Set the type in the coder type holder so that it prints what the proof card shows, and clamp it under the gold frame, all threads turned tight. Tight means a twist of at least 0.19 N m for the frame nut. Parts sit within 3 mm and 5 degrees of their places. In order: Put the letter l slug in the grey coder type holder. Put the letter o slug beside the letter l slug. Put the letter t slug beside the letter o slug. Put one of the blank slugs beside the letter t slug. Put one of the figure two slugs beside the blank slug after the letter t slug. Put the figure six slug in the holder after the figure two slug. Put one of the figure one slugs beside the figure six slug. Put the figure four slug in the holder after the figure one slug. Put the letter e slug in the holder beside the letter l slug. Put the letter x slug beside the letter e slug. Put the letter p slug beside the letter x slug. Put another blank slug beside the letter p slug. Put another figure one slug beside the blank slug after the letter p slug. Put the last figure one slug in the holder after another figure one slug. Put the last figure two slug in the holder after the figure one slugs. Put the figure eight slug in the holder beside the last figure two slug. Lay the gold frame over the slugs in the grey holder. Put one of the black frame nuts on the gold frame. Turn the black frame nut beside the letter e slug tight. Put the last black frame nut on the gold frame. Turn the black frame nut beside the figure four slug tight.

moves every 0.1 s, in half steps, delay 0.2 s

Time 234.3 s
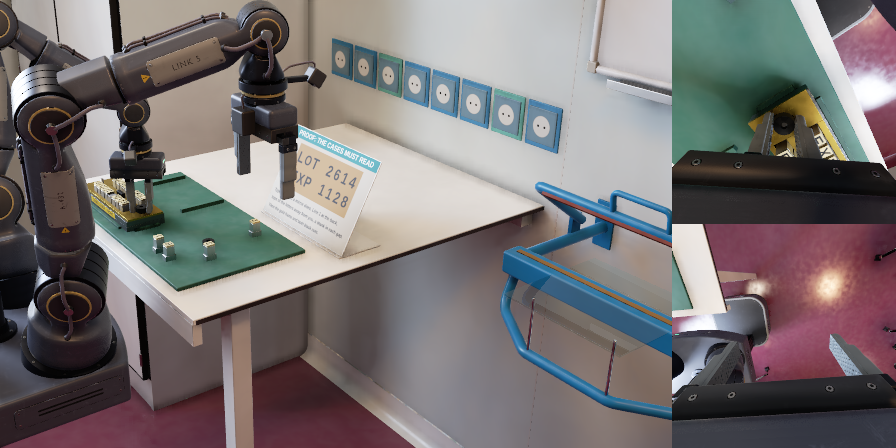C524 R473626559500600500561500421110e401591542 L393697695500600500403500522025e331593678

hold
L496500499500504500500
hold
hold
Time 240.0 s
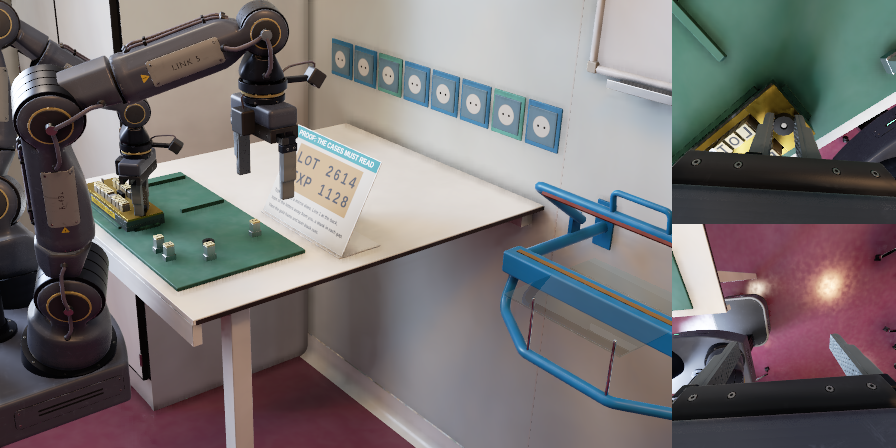C524 R473625559500600500561500421110e401591542 L393697695500600500477500403023e333592675

L496500499500620500500
L496500499500618500500
L496500499500598500500
L496500499500576500500
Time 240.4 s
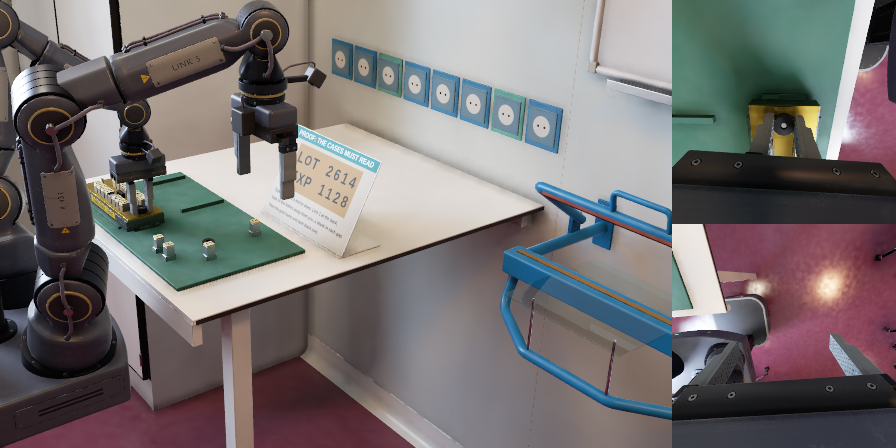C524 R473626559500600500561500421110e401591542 L393697695500600500407500464023e332592676

L496500499500556500500
L496500499500540500500
L496498499500524500500
hold
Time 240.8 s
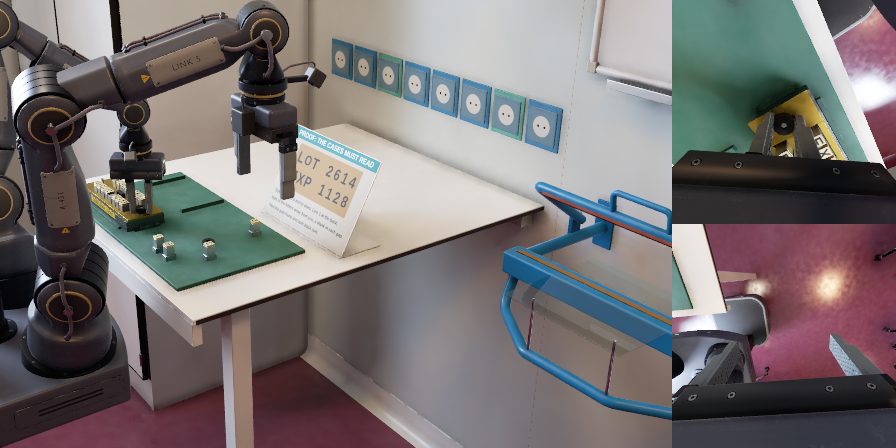C524 R473626559500600500561500421110e401591542 L393697695500600500400500505023e331593677

hold
L496498499500502500513
hold
hold
hold
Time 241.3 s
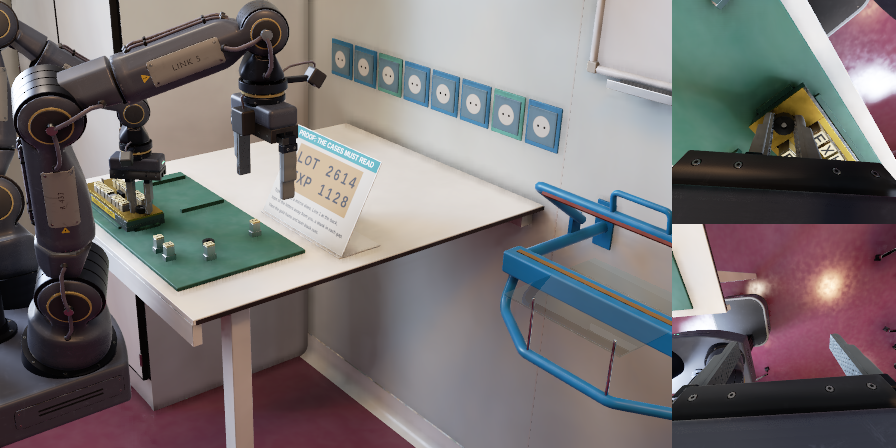C524 R473625559500600500561500421110e401591542 L393697695500600500400500509023e331593677

hold
hold
hold
hold
L498476500
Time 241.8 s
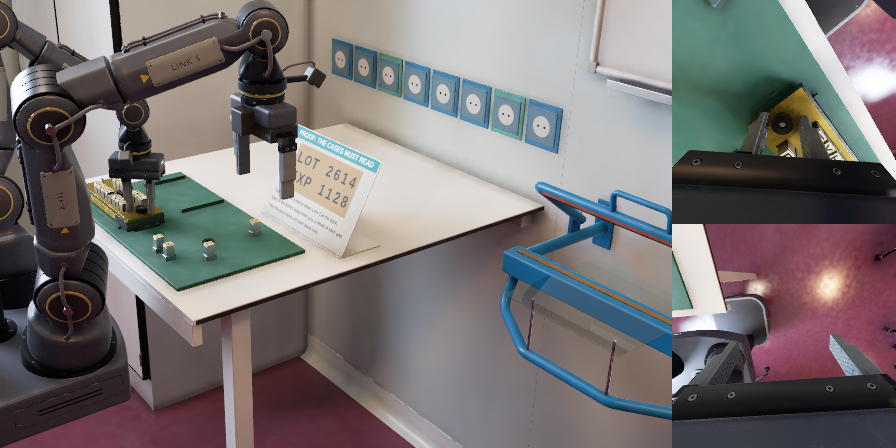C524 R473625559500600500561500421110e401591542 L392697695500600500401500510036e331593677

L501454496500496500500
L516444488500484500500
L534452477500468500500
L559470459500444500500
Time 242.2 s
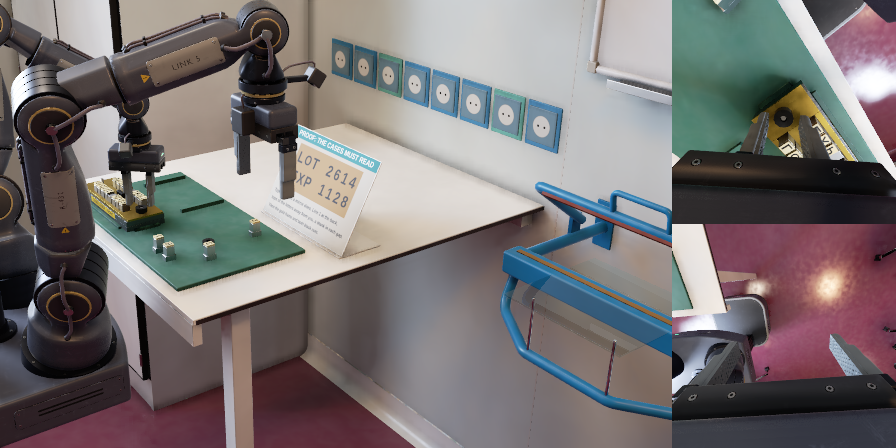C524 R473625559500600500561500421110e401591542 L393691695500600500400500508036e329592676

L580490446500424500500
L595498436500410502500
L600502433500404500500
L603516429500402498500e604508470
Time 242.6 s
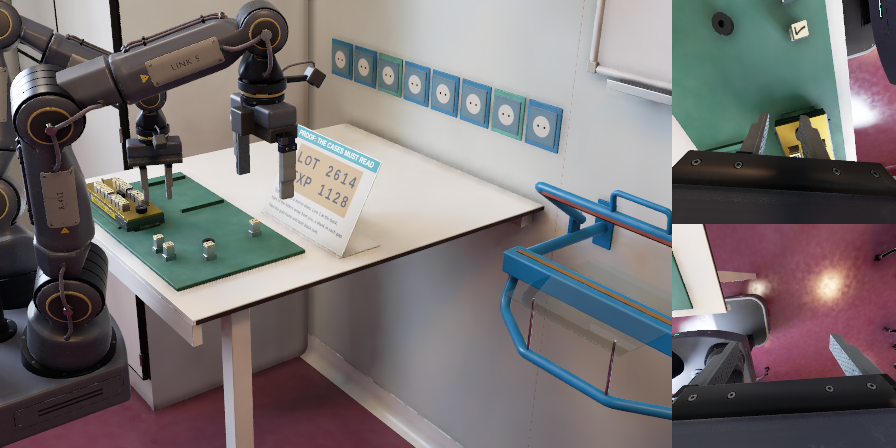C524 R473625559500600500561500421110e401591542 L407686686500600500406500465036e335592675

L596532434500406498500
L577534448498424500500
L552526464498446498500
L525514484500472498500
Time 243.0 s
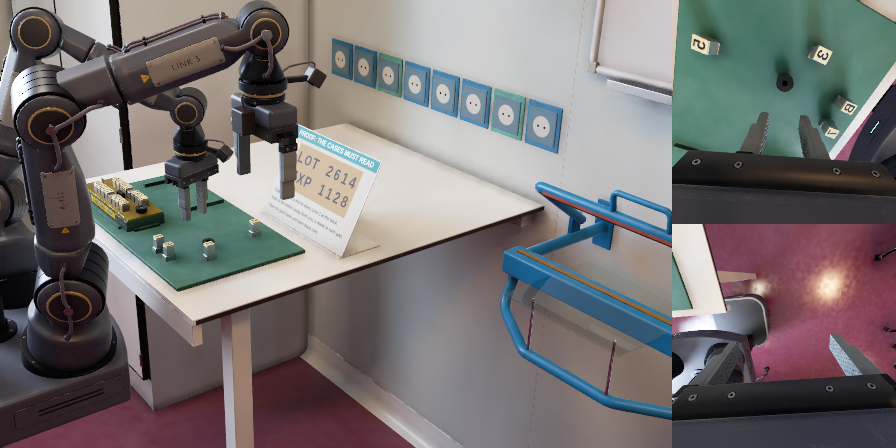C524 R473626559500600500561500421110e401591542 L429691671499600500453500412036e361595669

L507504493
hold
hold
hold
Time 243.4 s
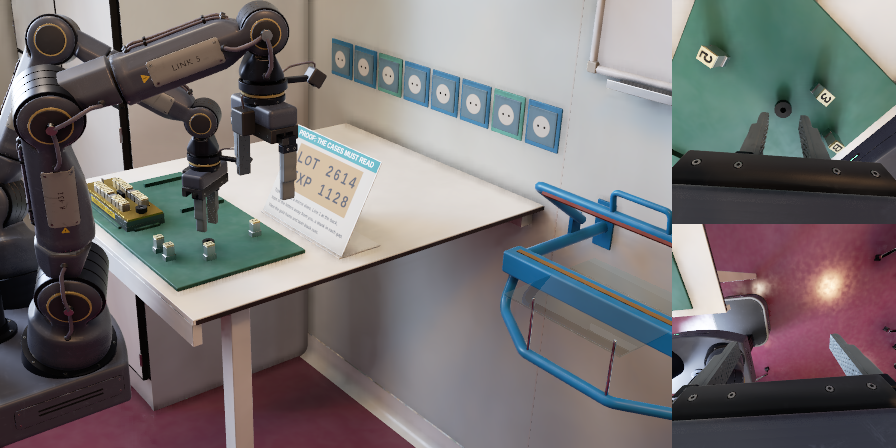C524 R473626559500600500561500421110e401591542 L433693669499600500465500406036e365596667

hold
L495498503
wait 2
L498498500
hold
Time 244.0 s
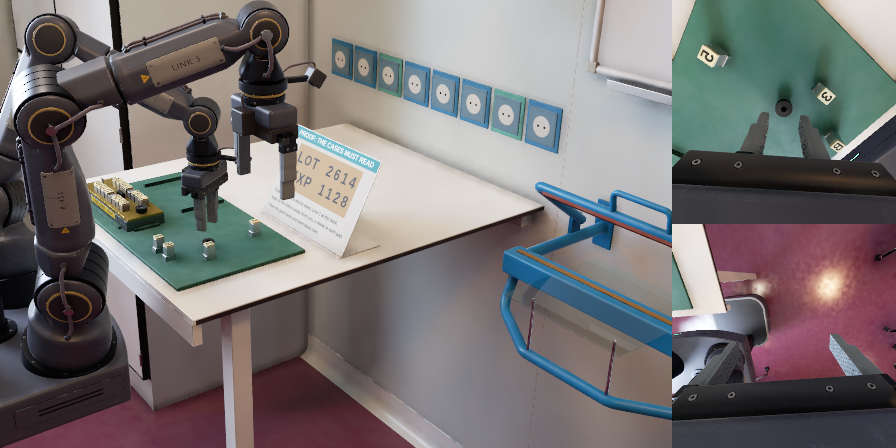C524 R473626559500600500561500421110e401591542 L433693669500600500465500407036e364596667

L498504500
L498530500
L498554500
L498554500
L498540500
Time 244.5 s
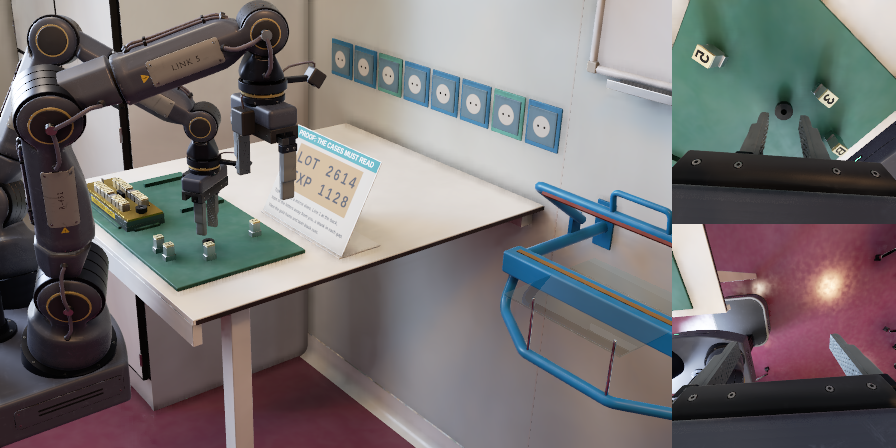C524 R473626559500600500561500421110e401591542 L433697669499600500464500407036e365597667

L496520499
hold
hold
L498498502500498498479
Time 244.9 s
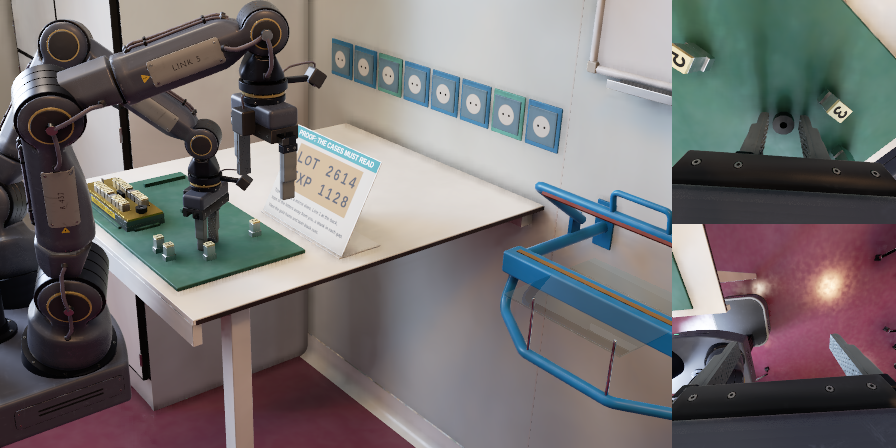C524 R473626559500600500561500421110e401591542 L433704669499600500464500407036e370599668

hold
L498498500500500500500
hold
hold
hold
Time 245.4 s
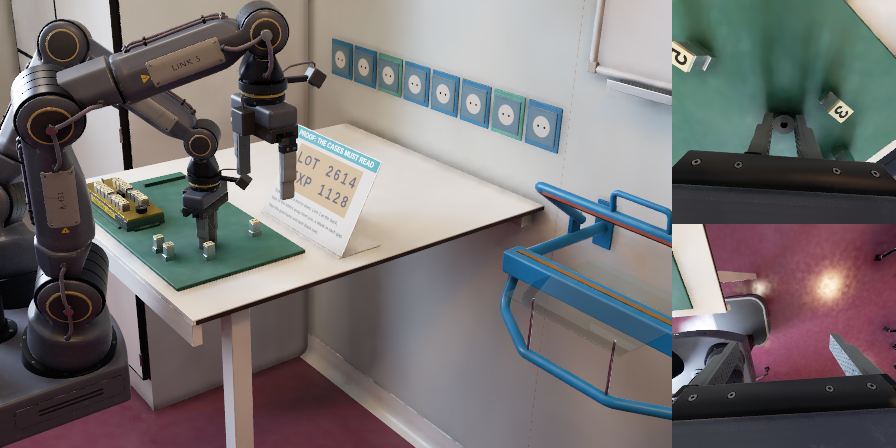C524 R473626559500600500561500421110e401591542 L433704669500600500465500406025e370599668

L498476502
L496450501
L493420503498492500500
L486406510500482500500
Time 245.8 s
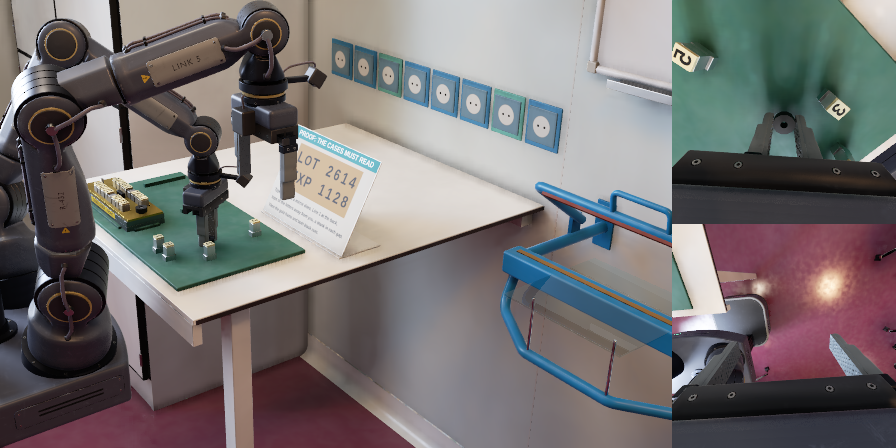C524 R473626559500600500561500421110e401591542 L433699669500600500465500406025e367597668

L474430522500466500500
L462464534500446500500
L447488550500422500500
L436496559500404500500
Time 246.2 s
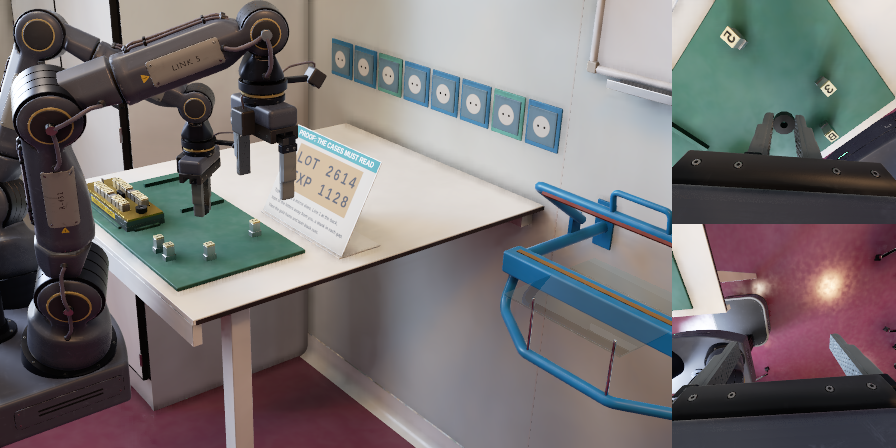C524 R473626559500600500561500421110e401591542 L429686672500600500482500402025e359594667

L429498561500396500500
L429500563500396500500
L431500564500396500500e460492496
L431500566500394502500
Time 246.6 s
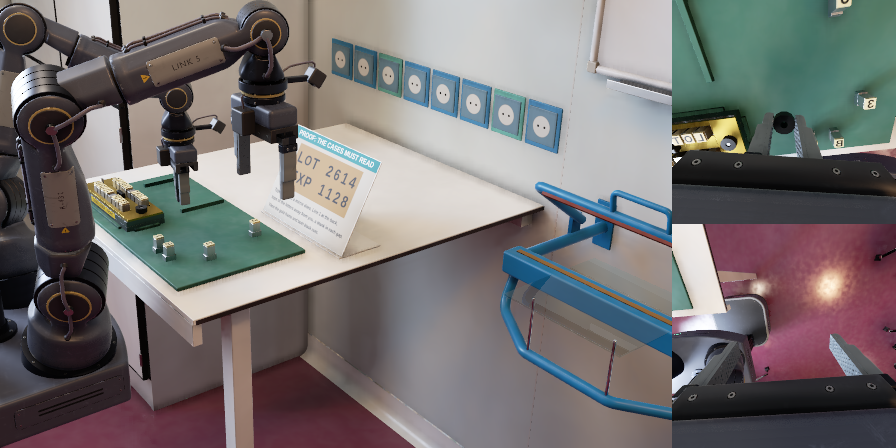C524 R473625559500600500561500421110e401591542 L415685686501600500557500418025e347591668

L431498564500394502500
L429498563500396500500
L431498564500396500500
L429500565500394500500
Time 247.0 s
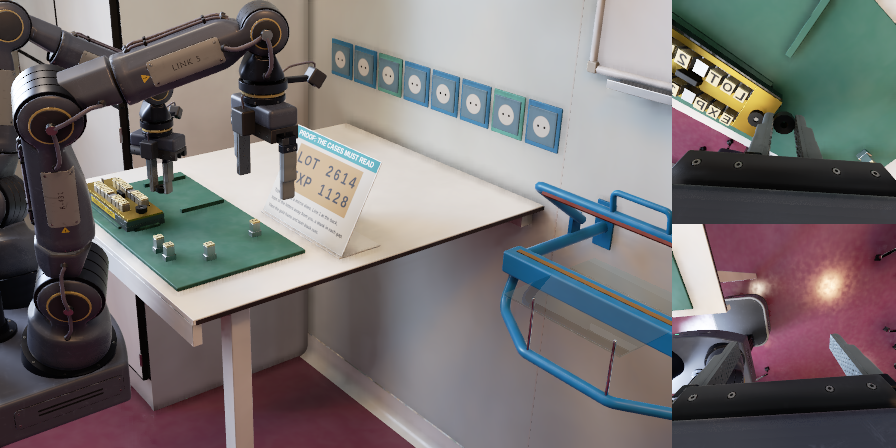C524 R473626559500600500561500421110e401591542 L401685699500600500598500479025e339590668

L429500565502394502500
L431500562502396500500
L431498562502396500500
L431498564500394500500
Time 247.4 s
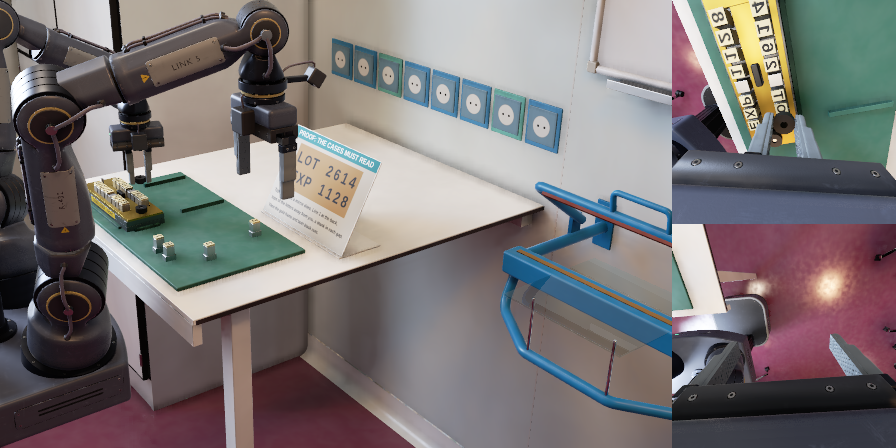C524 R473625559500600500561500421110e401591542 L388685711500600500590500544025e334590669

L433498564500396500500
L431500564500396500500e510500502
L434500560500400500500
L438498555502408502500
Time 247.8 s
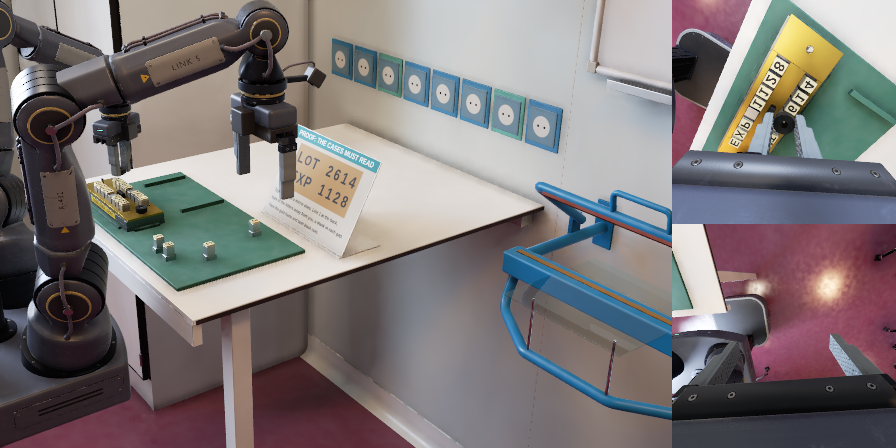C524 R473625559500600500561500421110e401591542 L373685726500600500526500597025e332590670

L450498545502426502500
L464502533500446500500
L474520520500464500500
L484536514502476500500
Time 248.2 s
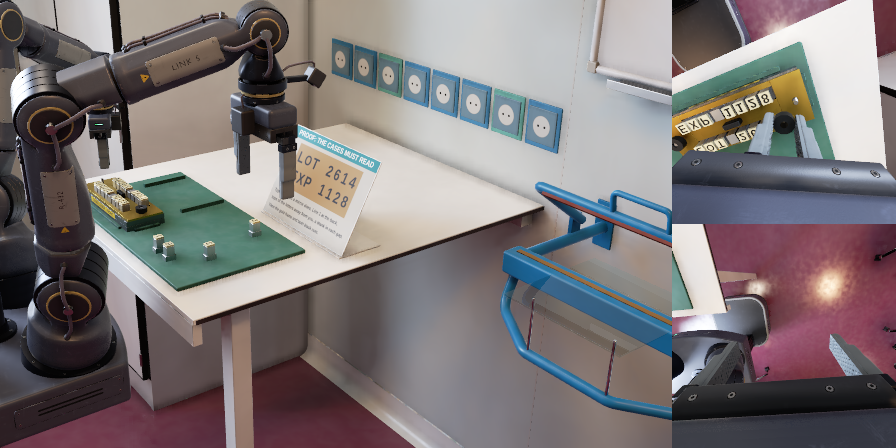C524 R473625559500600500561500421110e401591542 L363685735500600500475500597025e335591671

L491538507502486500500
L493526503
L496514499500498500500
L498504500
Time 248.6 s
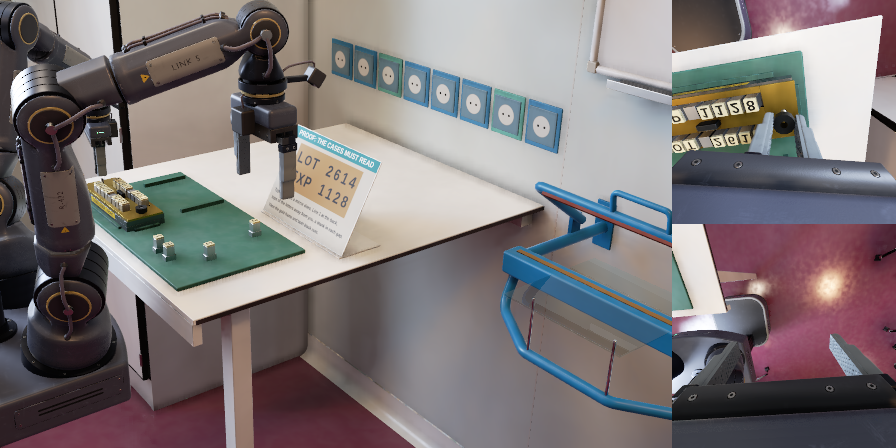C524 R473625559500600500561500421110e401591542 L360692738500600500460500592025e341592673

hold
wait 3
L500498498
L501498496
hold
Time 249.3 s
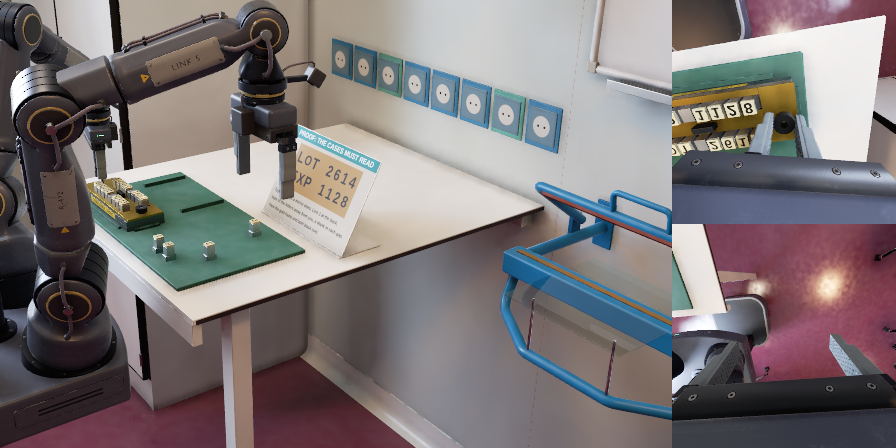C524 R473625559500600500561500421110e401591542 L360693738500600500460500592025e343592674

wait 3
L498500500
L498504500
L500508500
L498510500
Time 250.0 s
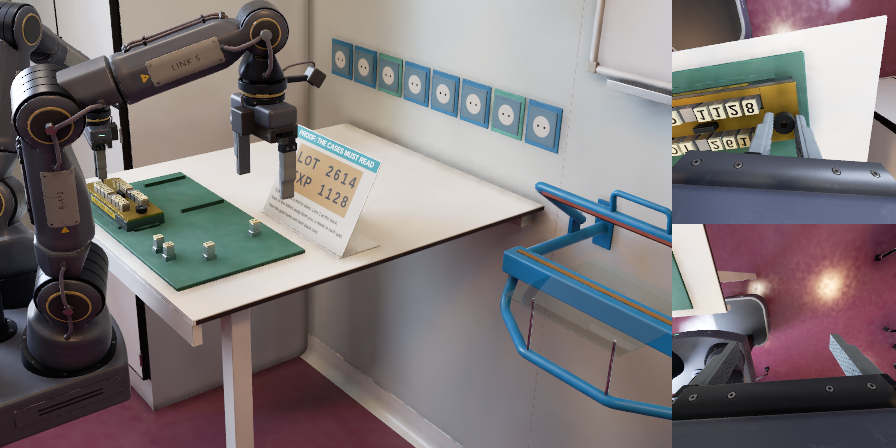C524 R473625559500600500561500421110e401591542 L360693738499600500460500592025e343592674

L498510500500500498500
L498508500
L498506498
hold
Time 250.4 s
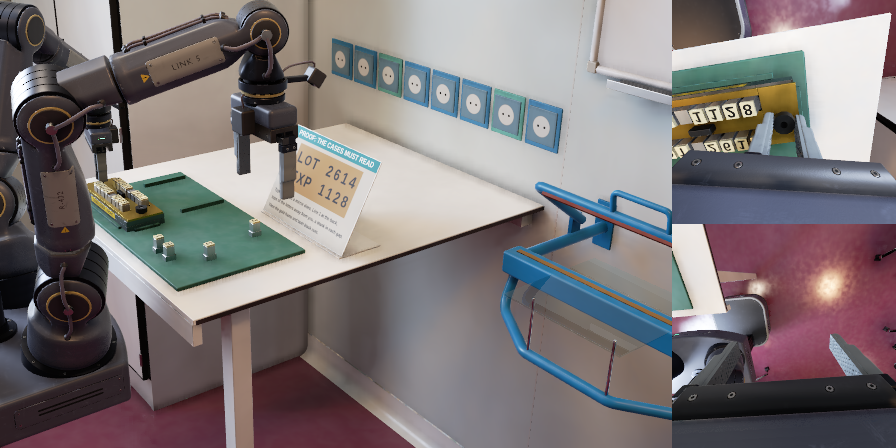C524 R473625559500600500561500421110e401591542 L361695738500600500460500592025e344593675

hold
L496500497500548500500
L496500497500598500500
L496500497500618500500
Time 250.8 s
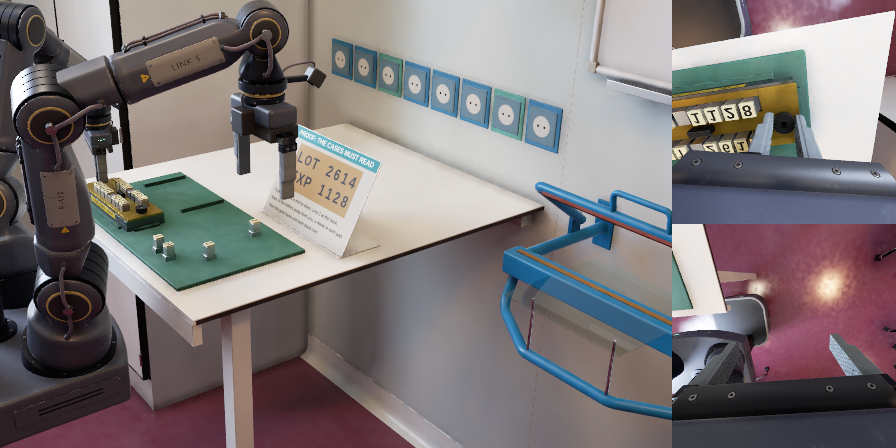C524 R473626559500600500561500421110e401591542 L361695738500600500472500596025e343593676

L496500497500620500500
L496500497500622500500
L496500499500620500500
L496500499500622500500
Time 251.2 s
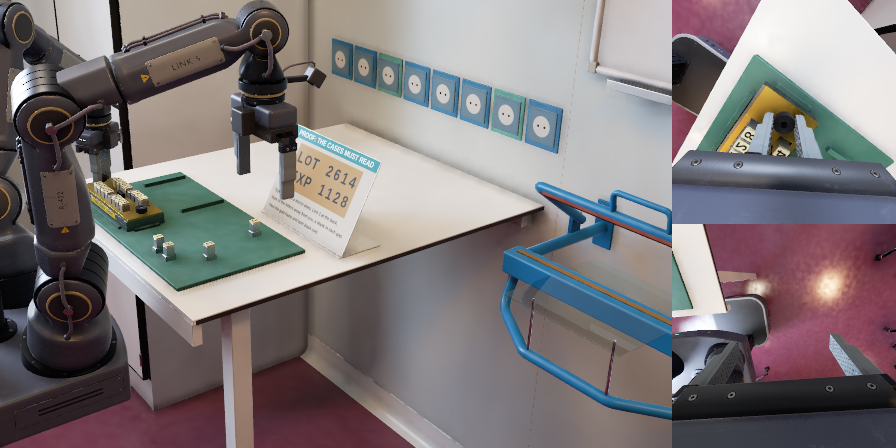C524 R473625559500600500561500421110e401591542 L361696738500600500545500590025e337593677

L496500499500622500500
L496500499500620500500
L496500499500622500500
L496500499500622500500
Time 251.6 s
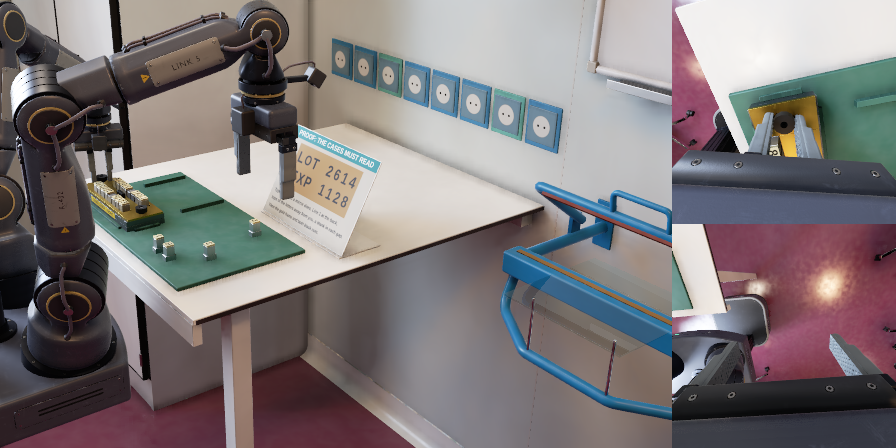C524 R473625559500600500561500421110e401591542 L361696738500600500597500523025e333593679

L496500499500620498500
L496500499500622500500
L496500499500622500500
L498500500500622500500
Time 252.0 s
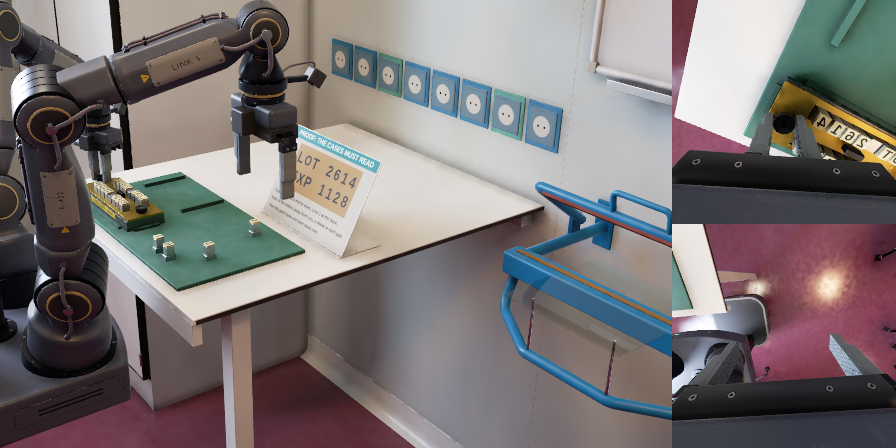C524 R473625559500600500561500421110e401591542 L360696738500600500574500433025e329594680

L498500500500620500500
L498500500500622500500
L498500500500620500500
L498500500500622500500
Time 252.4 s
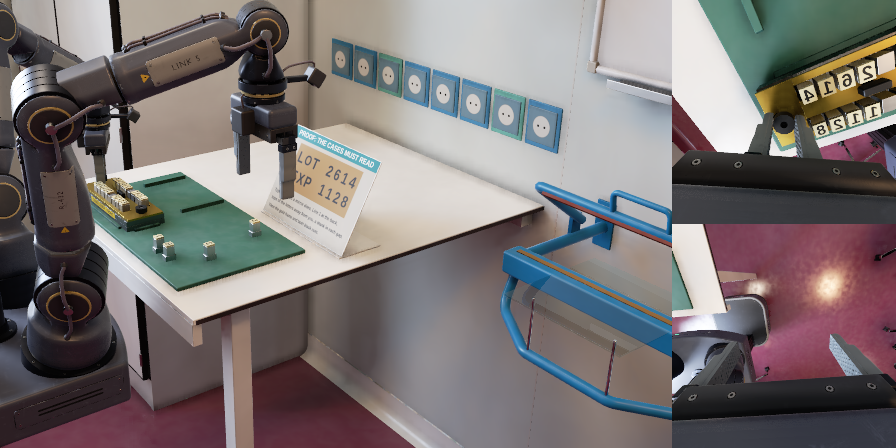C524 R473625559500600500561500421110e401591542 L360696738500600500496500400025e328594681

L498500500500622500500
L498500500500620500500
L498500500500622500500
L498500498500620500500
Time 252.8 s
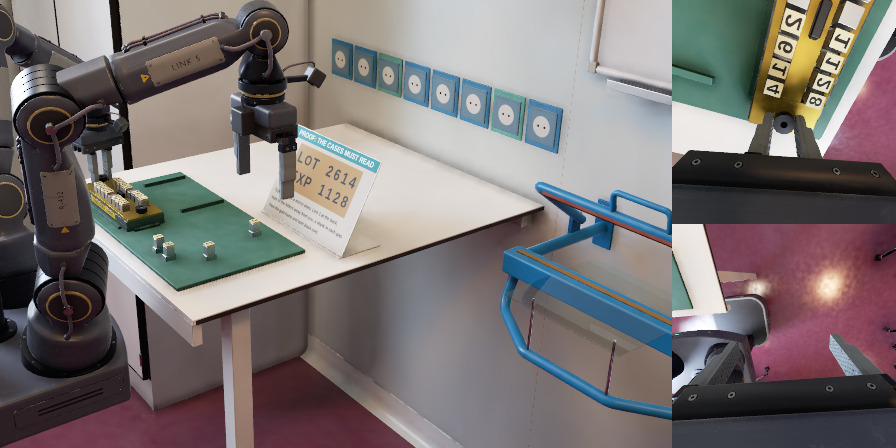C524 R473625559500600500561500421110e401591542 L360696738500600500420500440025e326595682

L498500498500612500500
L498500498500572500500
L498500498500530500500
hold
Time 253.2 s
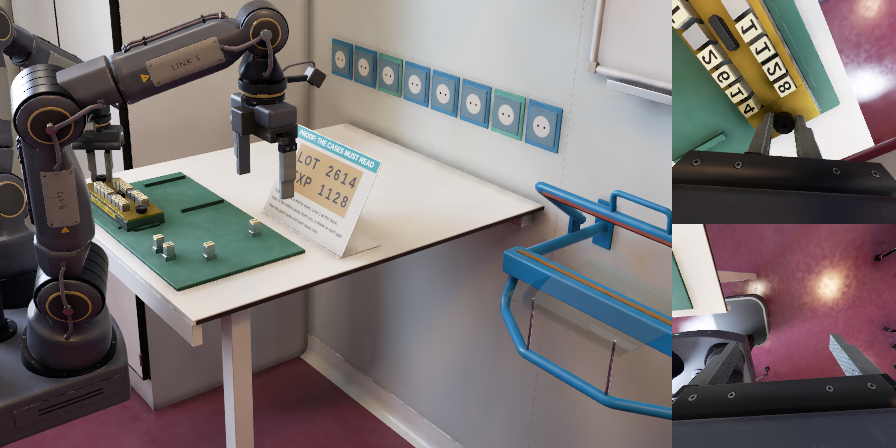C524 R473625559500600500561500421110e401591542 L360696738500600500400500509025e325595682

hold
L498500498500500500510
L498500498500500500507
hold
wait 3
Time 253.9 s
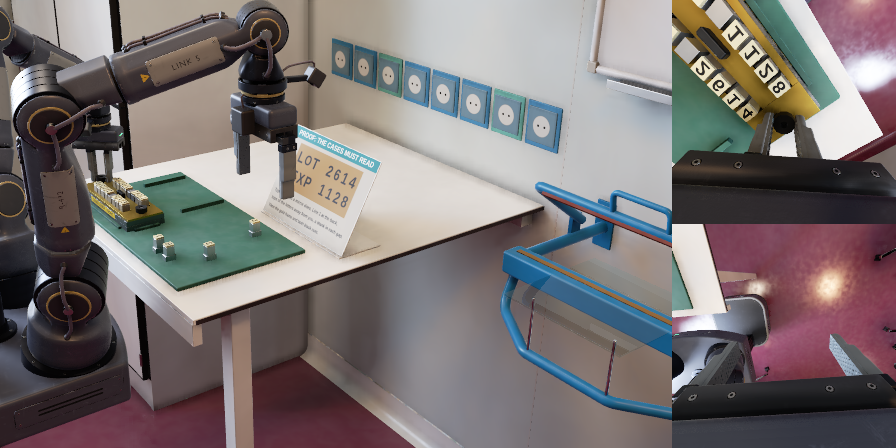C524 R473625559500600500561500421110e401591542 L360696738500600500401500511032e325595682

L498498500500492500500
L498498500500452500500
L498498500500408500500
L498498500500384500500
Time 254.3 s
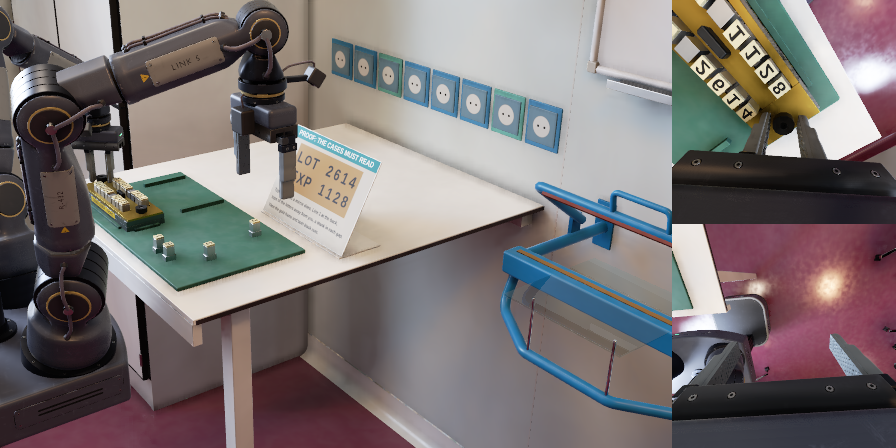C524 R473625559500600500561500421110e401591542 L360696738500600500400500498032e325595682

L498500500500380500500e513496496
L498500498500380500500
L500498498500378500500
L498498500500380500500
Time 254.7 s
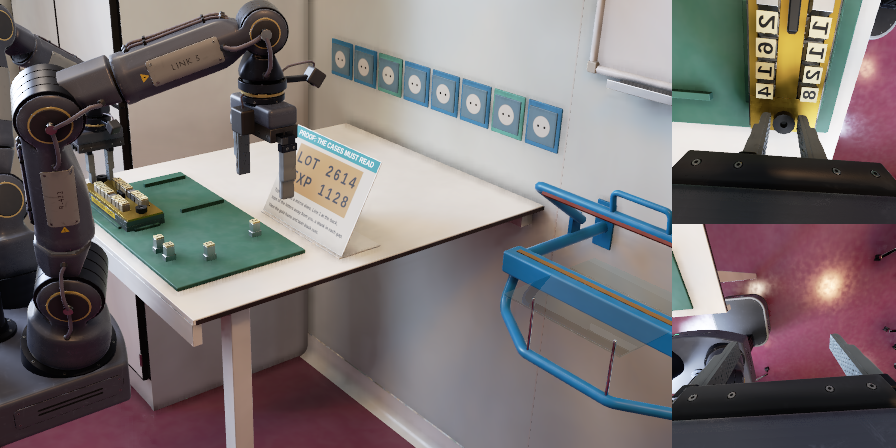C524 R473625559500600500561500421110e401591542 L360696738500600500428500431032e326595682

L498498500500380500500
L498500498500378500500
L500500498500380500500
L498498500500378500500
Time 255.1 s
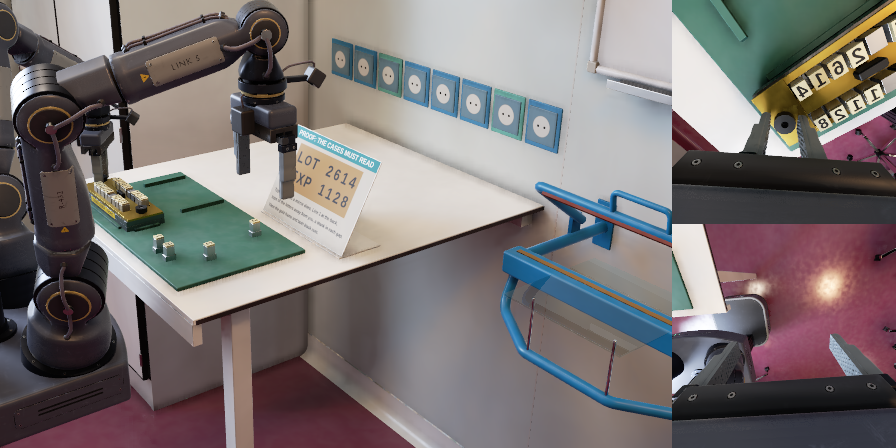C524 R473625559500600500561500421110e401591542 L360696738500600500506500400032e328594681

L498498500500380500500
L498498498500378500500
L500500498500376500500
L498498500500376500500
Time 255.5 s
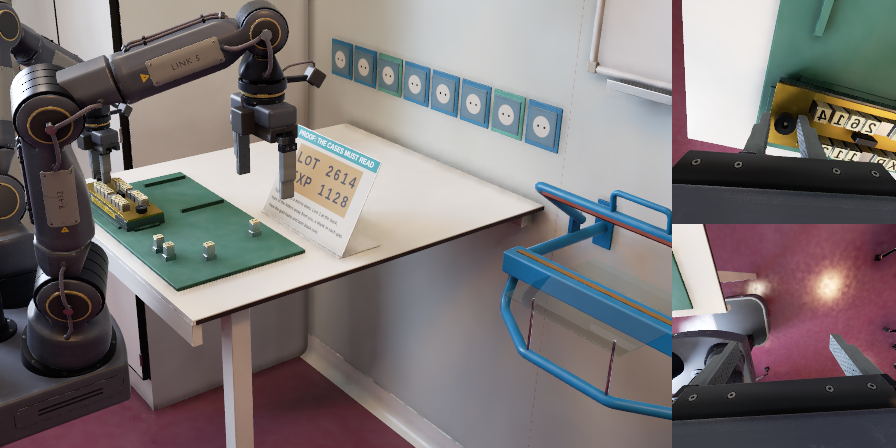C524 R473625559500600500561500421110e401591542 L360696738500600500580500440032e330594680

L498498500500378500500e519498493
L498498498500380500500
L500498498500378500500
L498500500500376500500
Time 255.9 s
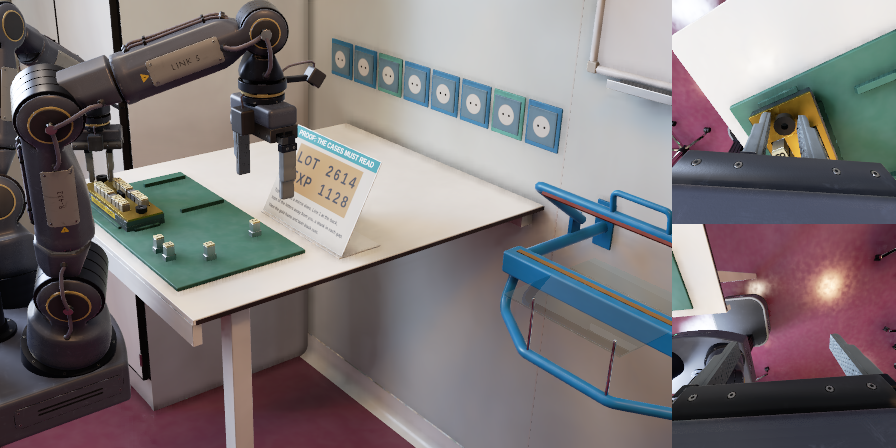C524 R473625559500600500561500421110e401591542 L360696738500600500594500533032e334593679

L498500500500380500500
L498498498500380500500
L498498498500378500500
L498498500500378500500
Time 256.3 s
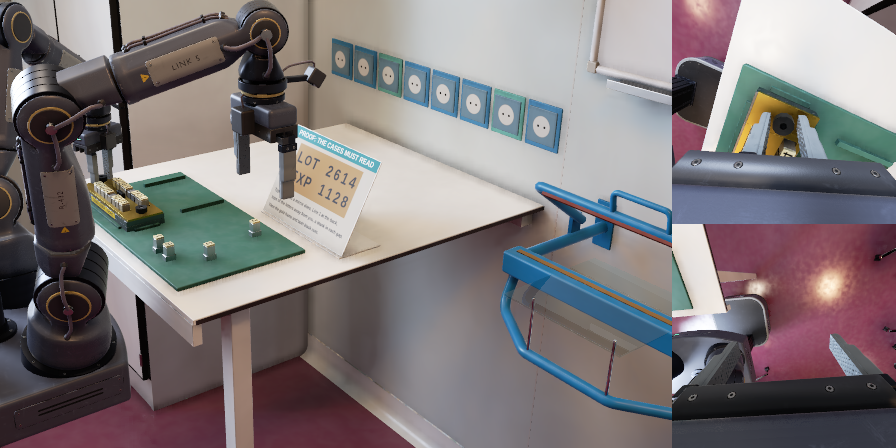C524 R473625559500600500561500421110e401591542 L360696738500600500545500589032e337593678

L498500500502390500483e536500488
L498498498502428500500
L498498498
L498498500500496500500
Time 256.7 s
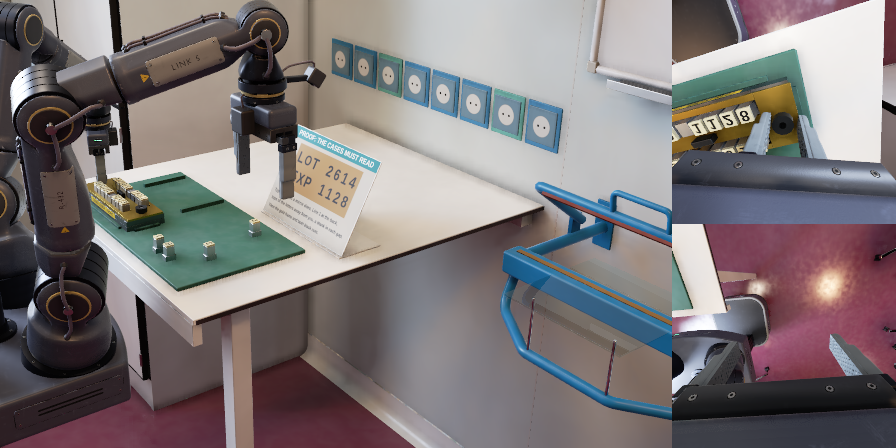C524 R473625559500600500561500421110e401591542 L360696738500600500462500592026e344593675

L498500500500508500500
L498500500500548500500
L498500500500594500500
L498500500500616500500
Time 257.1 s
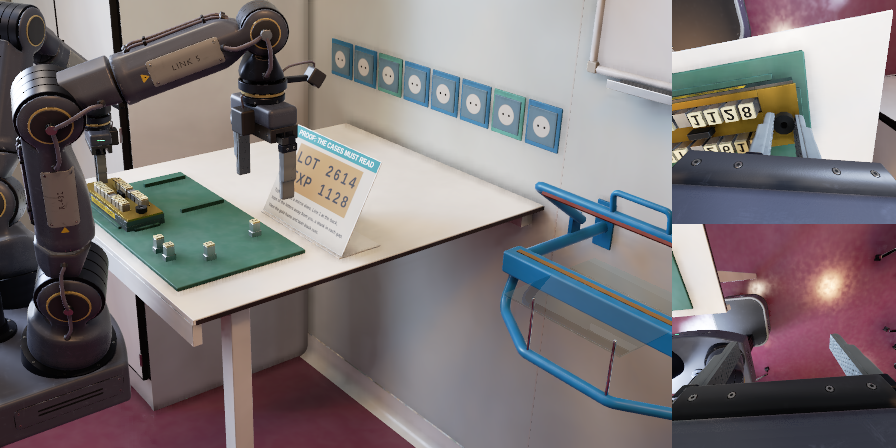C524 R473625559500600500561500421110e401591542 L360696738500600500465500594023e344593675

L498500500500622500500
L498500500500622500500
L498500500500620500500
L498500500500622500500
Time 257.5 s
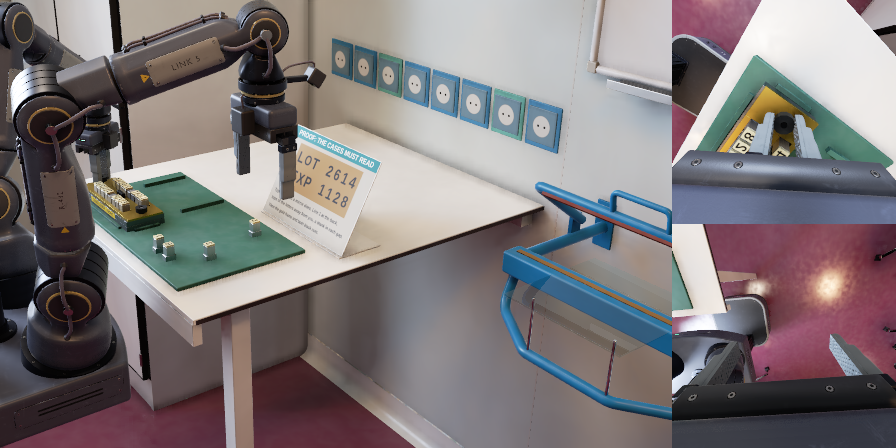C524 R473625559500600500561500421110e401591542 L360696738500600500554500584023e336593678

L498500500500622500500
L498500500500620500500
L498500500500624500500
L498500500500622500500
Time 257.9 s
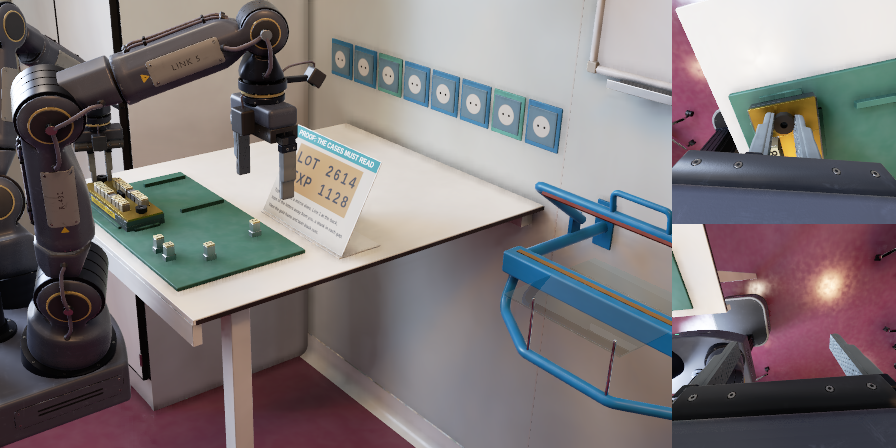C524 R473625559500600500561500421110e401591542 L360696738500600500599500513023e332593679

L498500500500622500500
L498500500500622500500
L498500500500620500500
L498500500500622500500
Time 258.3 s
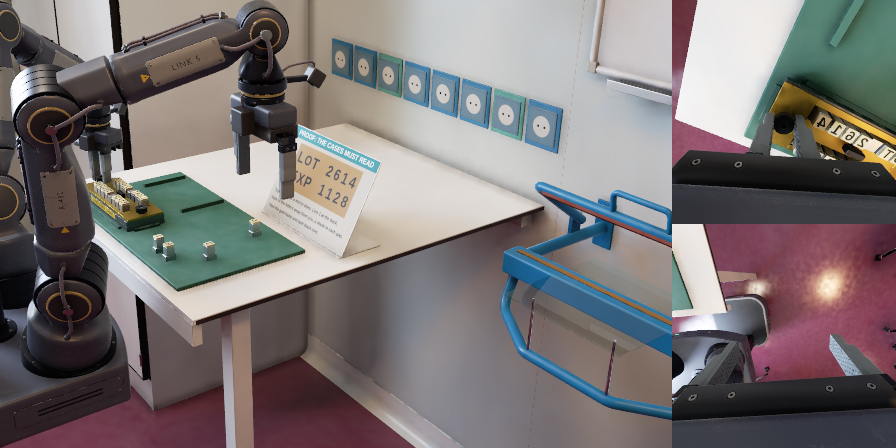C524 R473625559500600500561500421110e401591542 L360696738500600500580500440023e330594680

L498500500500620500500
L498500500500622500500
L498500500500624500500
L498500500500624500500
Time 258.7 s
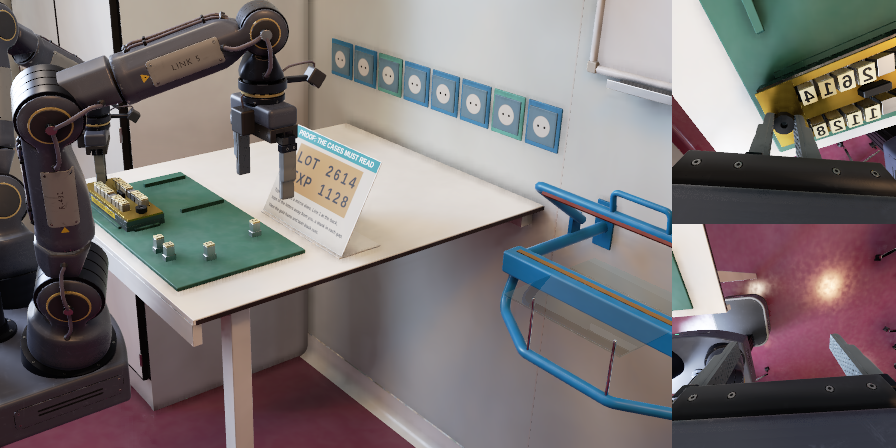C524 R473625559500600500561500421110e401591542 L360696738500600500496500400023e328594681

L498500500500622500500
L498500500500620500500
L498500500500622500500
L498500500500620500500
